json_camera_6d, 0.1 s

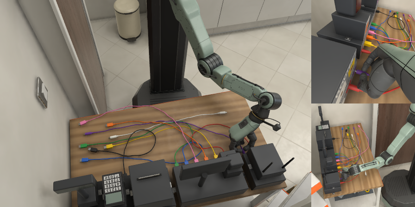R 386 211 1154, 22 81 55, -97 21 9, 0, tips 22 44 128, 25 67 131, 8 54 76, -13 51 68. Base. Camera 1108, -2 -55 -84
{"arm": {"position": [0.386, 0.211, 1.154], "rotation": [0.043, 0.554, -0.831, -0.974, 0.209, 0.088], "gripper": 0.000, "thumb": [0.022, 0.044, 0.128], "index": [0.025, 0.067, 0.131], "middle": [0.008, 0.054, 0.076], "ring": [-0.013, 0.051, 0.068]}, "base": [0.000, 0.000, 0.000]}

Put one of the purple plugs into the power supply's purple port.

{"arm": {"position": [0.387, 0.216, 1.150], "rotation": [0.038, 0.555, -0.831, -0.975, 0.204, 0.092], "gripper": 0.000, "thumb": [0.027, 0.069, 0.112], "index": [0.030, 0.043, 0.114], "middle": [0.008, 0.054, 0.076], "ring": [-0.013, 0.051, 0.068]}, "base": [0.000, 0.000, 0.000]}
